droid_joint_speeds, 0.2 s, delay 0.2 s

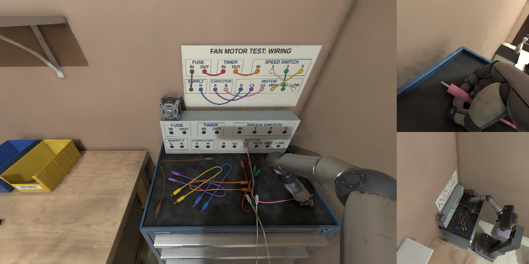R joints 108 30 26 71 106 91 21, 483 -380 958, 15 -54 -82, -96 -27 0, 1, tips 15 28 90, 16 48 91, 6 36 60, -8 34 54. Torso joints 844. Base. Head 6 38. Camera 136 7 1530, 79 8 -61, 10 -100 0

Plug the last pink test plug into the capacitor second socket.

[0.14, 0.04, -0.01, 0.11, 0.00, 0.07, 0.00, 1.00, 0.000, 0.000, 0.000, 0.004, -0.007, -0.005, 0.000, 0.000, -0.008, 0.000, 0.000, 0.000, 0.000, 0.000, 0.000, 0.00, 0.00, 0.00]
